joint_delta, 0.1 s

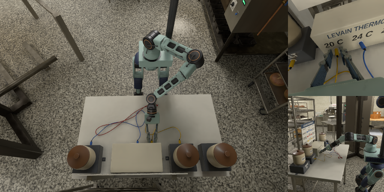R joints -49 74 -67 116 152 53 79, 691 -18 55, 83 -1 -56, -1 -100 0, 29. Torso joints 369. Base. Camera 883 -57 1092, -45 -1 -89, 1 100 -2

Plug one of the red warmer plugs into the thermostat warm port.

R509486488526476560472500 B500500500
